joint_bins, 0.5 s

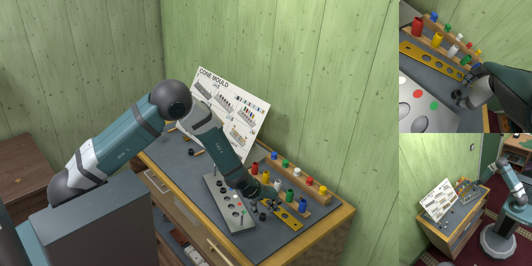R joints 107 46 109 -13 0, -95 -546 917, 0 0 -100, -30 -95 0, 34, tips 15 22 124, 24 72 125, 6 72 125. Torso joints 740. Base. Camera -685 149 1918, 64 -47 -60, -60 -80 -1

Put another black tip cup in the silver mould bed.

128 138 125 121 128 56 128 134 128 128 123 128 128 121 128 128 128 128 128
